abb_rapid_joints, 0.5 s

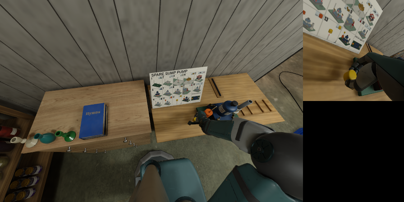R joints -58 36 125 -19 0, 305 428 905, 0 0 -100, 52 85 0, 24, tips 15 26 124, 24 66 125, 6 65 125. Torso joints 703. Base. Head 83 62. Camera -52 237 1635, 6 47 -88, 99 -12 0
MoveAbsJ [-58.5,36.3,125.2,-18.6,0.1], vmax, fine, tool0;
g_MoveTo 24.5;
Set_thumb [15.5,25.7,124.1];
Set_index [24.1,65.8,125.2];
Set_middle [6.0,64.5,125.0];
Set_torso [702.7];
Set_base [0.0,0.0,0.0];
Set_head [83.1,61.9];

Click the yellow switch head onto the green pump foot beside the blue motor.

MoveAbsJ [-57.2,20.4,123.5,-1.1,-0.1], vmax, fine, tool0;
g_MoveTo 9.6;
Set_thumb [16.5,38.7,121.0];
Set_index [23.1,59.0,123.5];
Set_middle [5.6,59.1,123.2];
Set_base [-0.1,0.0,0.0];
